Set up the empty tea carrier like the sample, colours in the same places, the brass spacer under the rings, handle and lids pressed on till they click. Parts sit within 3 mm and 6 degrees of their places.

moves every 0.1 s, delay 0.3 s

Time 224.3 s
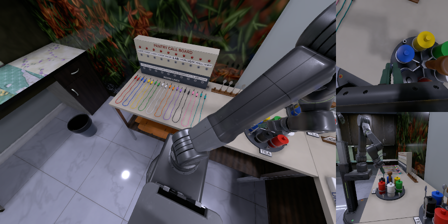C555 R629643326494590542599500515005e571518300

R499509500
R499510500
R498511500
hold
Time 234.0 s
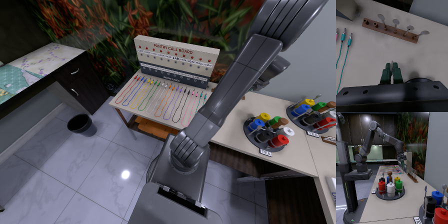C555 R625635385499597525600500504005e563523330

R509500476499518500500
R509500476500518500500
R509500475500519500500
R509499475500519500500
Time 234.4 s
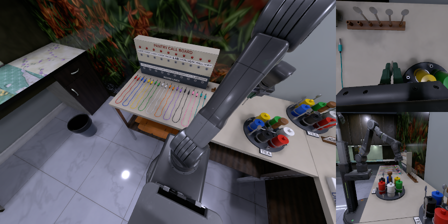C555 R630636374507597524596500472005e562521325

R509500475500518499500
R509500475500518499500
R509500476500518500500
R508500478500516500500
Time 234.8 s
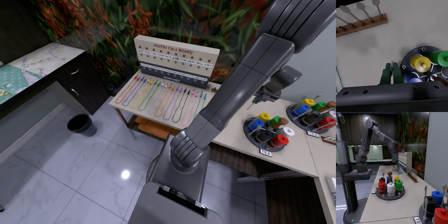C555 R635636363513597521584500446005e563519321

R506500482500513500500
R503499490500508500500
R500499497
hold
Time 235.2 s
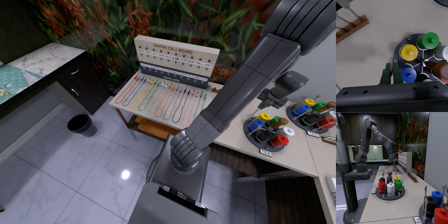C555 R639637353518597517568500426005e563519318

hold
hold
hold
R498499500
hold
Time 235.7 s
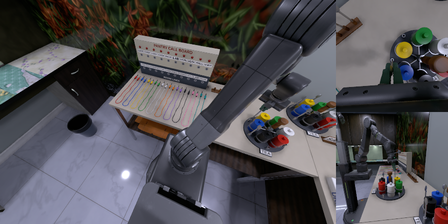C555 R640637351519597515562500422005e564518317

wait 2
R498508500
R498517500
R499518500
R499514500
R498511499
R498509499
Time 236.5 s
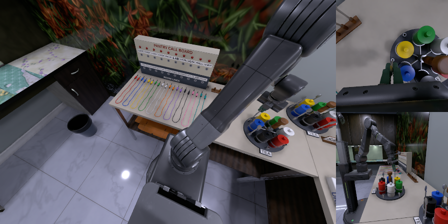C555 R640641351519597515562500422005e566520319

R499507500
R499508500
R499510500
R499510499
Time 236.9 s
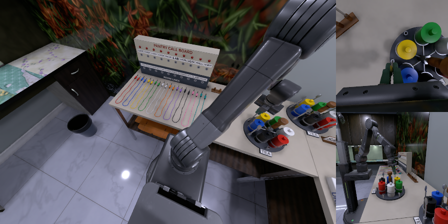C555 R640646351519597515562500422005e568522320

R499506499
hold
hold
hold
